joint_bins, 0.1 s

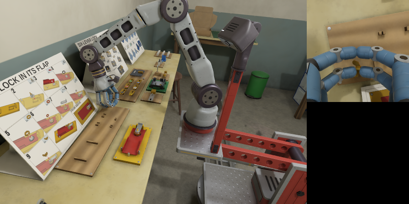R joints -17 25 103 10 72 -69, 744 171 40, -36 6 -93, 15 99 0, 0, tips 18 -8 130, 18 5 130, -18 10 131, -18 -10 131. Torso joints 245. Base. Camera 440 942 539, 12 -86 -49, -98 -19 8

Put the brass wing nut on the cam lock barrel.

127 131 126 132 137 128 0 128 128 128 128 128 128 128 128 128 128 128 128 128 128 128 128
